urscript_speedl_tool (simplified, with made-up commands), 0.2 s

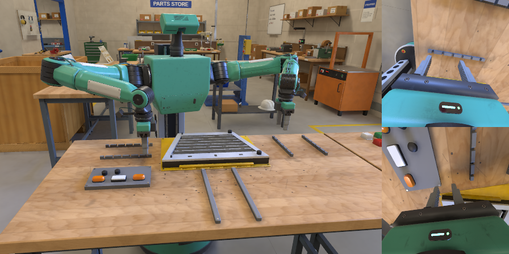R -172 435 939, 0 100 0, -11 0 99, 32. L 443 421 1199, 0 100 0, 10 0 -100, 70. Base. Camera 509, 0 34 94, 100 -1 0

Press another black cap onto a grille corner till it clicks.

right: speedl(in_tool([0.207, -0.128, 0.000, 0.00, 0.00, 0.00]), a=5)
right: rq_move(182)
left: speedl(in_tool([0.000, 0.000, 0.000, 0.00, 0.00, 0.00]), a=5)
left: rq_move(94)
set_base([0.000, 0.000, 0.00])
